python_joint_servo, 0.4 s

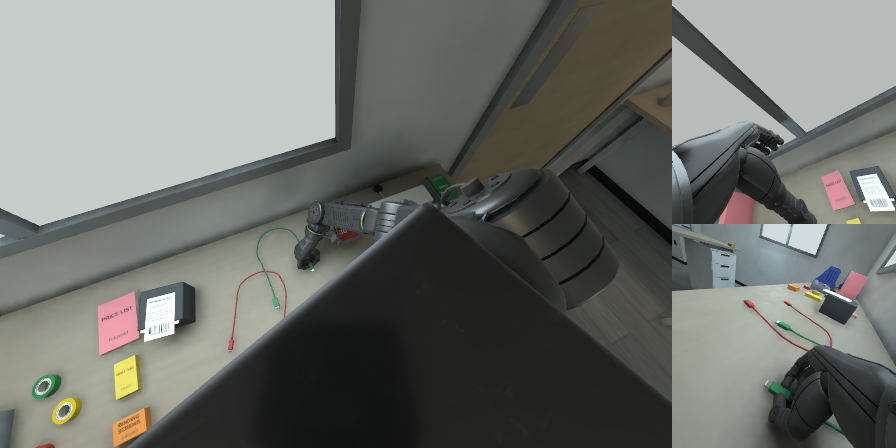R joints 22 20 -43 44 84 -65 -84, 362 -150 -1, -36 6 -93, 17 99 0, 2, tips 16 28 91, 15 49 92, 5 37 56, -8 34 51, -18 33 46. L joints 153 75 -131 118 88 -73 42, 466 326 587, 0 0 -100, -100 0 0, 81, tips 13 10 103, 18 -89 104, 3 -90 105, -11 -90 102, -24 -88 86. Torso joints 906. Base. Head -40 62. Camera 102 -40 807, 36 -30 -88, -64 -77 0
right.servo_j([0.379, 0.350, -0.746, 0.774, 1.466, -1.136, -1.468])
right.gripper.move(0.002)
right.move_thumb(0.016, 0.028, 0.091)
right.move_index(0.015, 0.049, 0.092)
right.move_middle(0.005, 0.037, 0.056)
right.move_ring(-0.008, 0.034, 0.051)
right.move_little(-0.018, 0.033, 0.046)
left.servo_j([2.670, 1.306, -2.289, 2.068, 1.541, -1.271, 0.726])
left.gripper.move(0.081)
left.move_thumb(0.013, 0.010, 0.103)
left.move_index(0.018, -0.089, 0.104)
left.move_middle(0.003, -0.090, 0.105)
left.move_ring(-0.011, -0.090, 0.102)
left.move_little(-0.024, -0.088, 0.086)
torso.move(0.906)
base.move(0.000, 0.000, 0.000)
head.move(-0.699, 1.080)

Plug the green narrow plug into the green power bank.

right.servo_j([0.239, 0.508, -0.726, 1.125, 1.453, -1.117, -1.281])
right.gripper.move(0.000)
right.move_thumb(0.019, 0.055, 0.070)
right.move_index(0.023, 0.022, 0.069)
right.move_middle(0.005, 0.037, 0.054)
right.move_ring(-0.008, 0.034, 0.049)
right.move_little(-0.018, 0.033, 0.045)
left.servo_j([2.672, 1.307, -2.288, 2.071, 1.540, -1.274, 0.727])
head.move(-0.697, 1.080)
